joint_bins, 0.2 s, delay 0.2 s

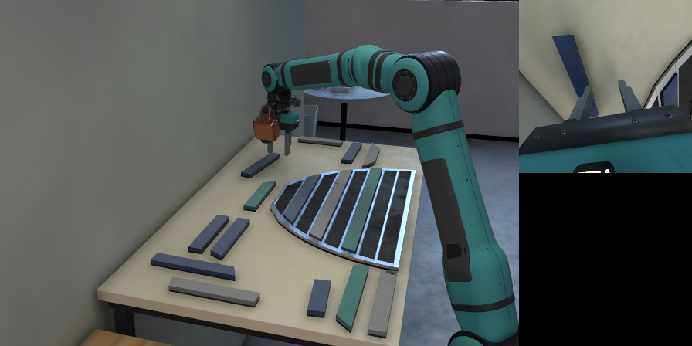R joints 32 21 83 0 76 -121, 741 -418 864, 0 0 -100, -100 1 0, 46. Camera 70 1096 1449, 41 -84 -37, -90 -44 -1

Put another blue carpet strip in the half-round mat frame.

127 131 125 128 128 130 106
